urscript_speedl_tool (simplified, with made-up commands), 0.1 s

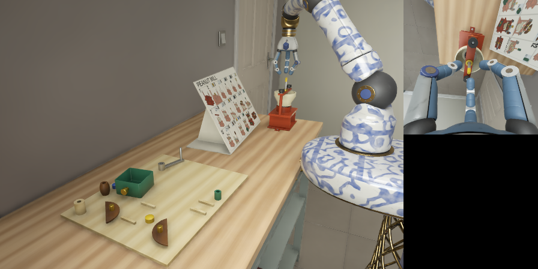R 372 211 1346, -1 100 0, -64 -1 77, 38, tips 0 -27 146, 23 13 146, -24 13 146. Base. Camera 475, -1 35 94, 100 2 0

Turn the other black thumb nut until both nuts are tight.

speedl(in_tool([0.043, -0.009, 0.011, 0.01, -0.01, -0.90]), a=5)
rq_move(187)
set_thumb([0.000, 0.000, 0.000])
set_index([0.000, 0.000, 0.000])
set_middle([0.000, 0.000, 0.000])
set_base([0.000, 0.000, 0.00])
